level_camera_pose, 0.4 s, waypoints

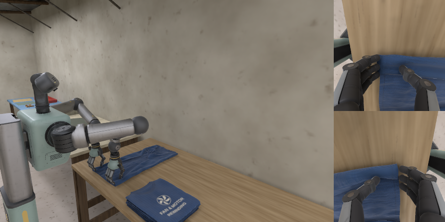R -327 766 1211, -1 100 0, -69 -1 -72, 43, tips 0 -31 144, 23 30 146, 0 30 147, -23 30 146. L -504 767 1381, 0 100 -1, 70 1 72, 43, tips 0 31 145, 23 -30 147, 0 -30 146, -23 -30 147. Base. Camera 804, 0 24 97, 100 -1 0
R418691553499600500431499428043t500500500i500500500m500500500r500500500 L374692595500600499570501572043t500500500i500500500m500500500r500500500 B500500500

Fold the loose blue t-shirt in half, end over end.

R418694553i500499500r500499500 L374694595501600499570501571044i500501500m500500501
